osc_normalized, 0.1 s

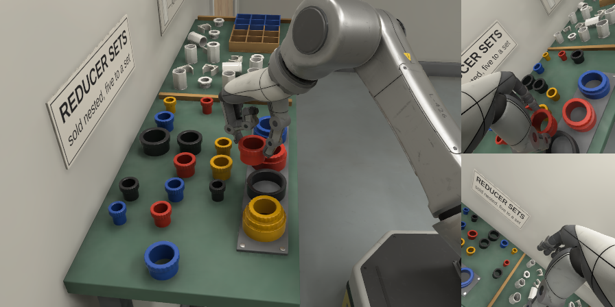R 558 -45 314, 0 0 -100, 100 0 0, 104, tips 9 -10 133, 25 112 135, 7 113 135, -11 113 131. L 608 210 87, 1 0 -100, -82 58 -1, 25, tips 14 -22 134, 16 -77 135, 7 -48 68, -11 -46 60. Camera 631 741 469, 2 -79 -61, -100 -2 0

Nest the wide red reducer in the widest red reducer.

[0.000, 0.000, 0.000, 0.000, 0.000, 0.000, -1.00, 0.000, 0.000, 0.000, 0.000, 0.000, 0.000, 0.000, 0.000, 0.000, 0.000, 0.000, 0.000, -0.049, -0.084, -0.013, 0.000, 0.000, 0.000, 0.81, 0.000, 0.000, 0.000, 0.000, 0.000, 0.000, 0.000, 0.000, 0.000, 0.000, 0.000, 0.000]
